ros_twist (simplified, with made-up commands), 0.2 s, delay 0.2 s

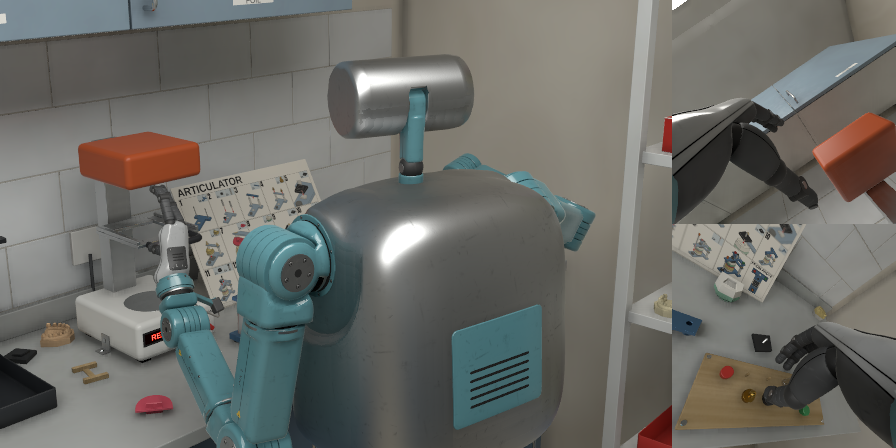R 539 -490 1035, -1 0 -100, 96 -28 -1, 37, tips 15 21 124, 23 73 126, 6 73 125. L 497 218 1236, 97 -6 22, 23 8 -97, 96, tips 15 12 123, 21 -106 124, 4 -106 125. Base. Camera -1039 915 1735, 78 -56 -29, -58 -81 -1

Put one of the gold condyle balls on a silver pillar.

right_twist: {linear: {x: -0.016, y: -0.015, z: -0.101}, angular: {x: 0.00, y: -0.02, z: -0.02}}
right_gripper: {position: 0.036}
right_thumb: {thumb_x: 0.000, thumb_y: 0.000, thumb_z: 0.000}
right_index: {index_x: 0.000, index_y: 0.000, index_z: 0.000}
right_middle: {middle_x: 0.000, middle_y: 0.000, middle_z: 0.000}
left_twist: {linear: {x: 0.000, y: 0.000, z: 0.000}, angular: {x: 0.00, y: 0.00, z: 0.00}}
left_gripper: {position: 0.096}
left_thumb: {thumb_x: 0.000, thumb_y: 0.000, thumb_z: 0.000}
left_index: {index_x: 0.000, index_y: 0.000, index_z: 0.000}
left_middle: {middle_x: 0.000, middle_y: 0.000, middle_z: 0.000}
cmd_vel: {linear: {x: 0.000, y: 0.000}, angular: {z: 0.00}}
